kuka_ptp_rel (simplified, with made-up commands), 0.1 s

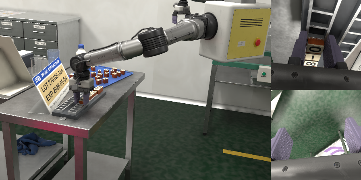R joints 102 27 -89 88 100 -96 62, 561 -108 301, 0 0 -100, 0 -100 0, 94. L joints 93 119 -114 84 91 -68 -82, 115 775 46, 0 0 -100, 74 68 0, 32. Torso joints 337. Base. Camera -1077 1242 572, 80 -50 -35, -51 -86 5

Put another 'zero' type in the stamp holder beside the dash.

L: PTP_REL {A1 -0.09, A2 0.08, A3 0.21, A4 0.07, A5 -0.01, A6 -0.14, A7 -0.01}
L: GRIP(41.2)
